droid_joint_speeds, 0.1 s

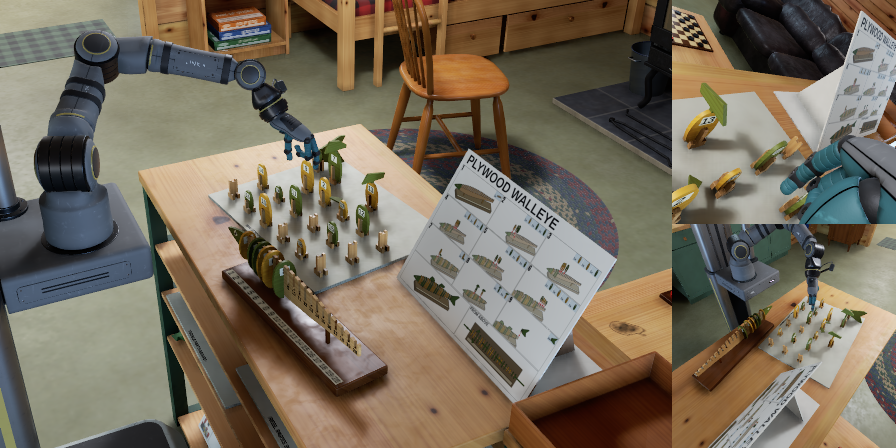R joints -68 62 -81 99 40 46 50, 549 19 147, 11 6 -99, 46 -89 0, 40, tips 13 3 105, 13 75 105, 5 37 62. Torso joints 580. Base. Camera -118 -1549 1059, 36 76 -53, 90 -43 0

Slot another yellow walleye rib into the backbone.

[0.38, 0.39, 0.01, -1.17, -0.07, 0.90, 1.02, 0.51, 0.000, 0.000, 0.000, 0.000, 0.000, 0.000, 0.000, 0.000, 0.000, 0.000, 0.000, 0.000, 0.00]
